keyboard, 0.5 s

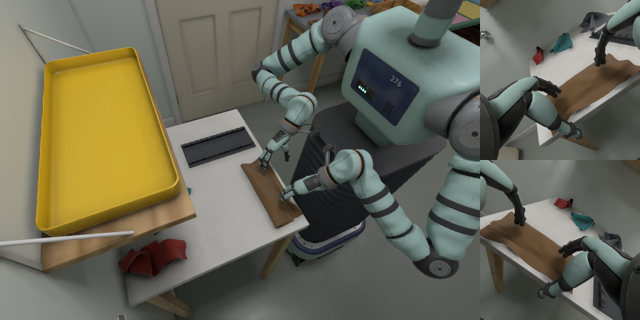R 140 655 475, 11 97 -24, -91 0 -41, 75, tips 13 -4 104, 18 83 105, 3 83 106. L 188 655 366, -10 97 24, 91 0 41, 75, tips 12 5 105, 18 -83 105, 3 -83 106. Base. Camera 709, 2 80 59, 100 -3 0

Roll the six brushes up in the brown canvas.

R> a30 r7 s18 k2 l1 L> a34 r7 s10 i1 j1
